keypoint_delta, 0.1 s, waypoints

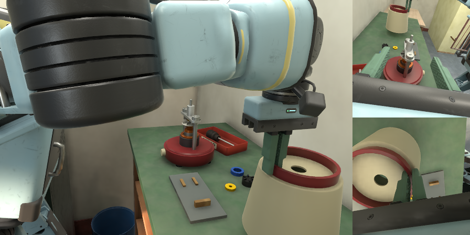R 175 206 392, 1 100 -1, -97 0 -25, 6. L 31 163 954, 18 17 -97, -98 2 -18, 75. Base. Camera 399, 1 30 95, 100 -3 0

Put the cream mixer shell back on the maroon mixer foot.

R481470550492500499504500501 L500499500499502501499503501 B500500500
